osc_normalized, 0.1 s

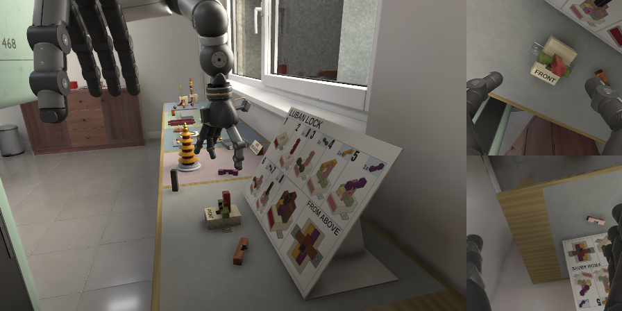R 352 -302 369, 1 1 -100, 0 100 1, 126, tips 0 -75 145, 23 74 147, 0 74 147, -23 74 147. L 497 65 159, 4 2 -100, 56 -83 1, 86, tips 0 52 145, 23 -93 137, 0 -51 147, -23 -93 137. Base. Camera 471 -603 396, 7 94 -33, 100 -8 -3

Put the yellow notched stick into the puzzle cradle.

[0.000, 0.002, 0.001, 0.000, 0.000, 0.000, -1.00, 0.000, 0.000, 0.000, 0.000, 0.000, 0.000, 0.000, 0.000, 0.000, 0.000, 0.000, 0.000, 0.046, 0.148, 0.045, -0.015, -0.009, 0.256, -0.37, 0.000, 0.000, 0.000, 0.000, 0.000, 0.000, 0.000, 0.000, 0.000, 0.000, 0.000, 0.000, 0.000, 0.000, 0.000]
